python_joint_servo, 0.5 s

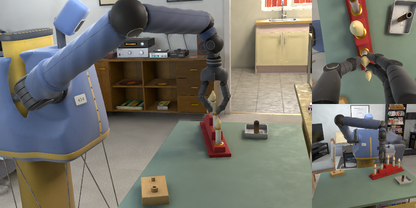R joints 121 13 -105 97 -79 29 166, 723 76 167, 0 0 -100, 99 12 0, 12, tips 0 -19 176, 15 16 178, -15 15 178. Torso joints 463. Camera 1118 -1446 615, -38 89 -26, 92 38 -6
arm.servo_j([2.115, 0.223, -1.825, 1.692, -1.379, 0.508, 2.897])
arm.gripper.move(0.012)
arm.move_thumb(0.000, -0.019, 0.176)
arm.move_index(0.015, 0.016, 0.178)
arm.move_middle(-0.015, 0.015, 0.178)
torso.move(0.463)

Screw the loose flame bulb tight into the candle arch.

arm.servo_j([2.142, 0.215, -1.859, 1.691, -1.347, 0.532, 2.831])
arm.gripper.move(0.021)
arm.move_thumb(0.000, -0.024, 0.177)
arm.move_index(0.015, 0.023, 0.179)
arm.move_middle(-0.015, 0.021, 0.178)
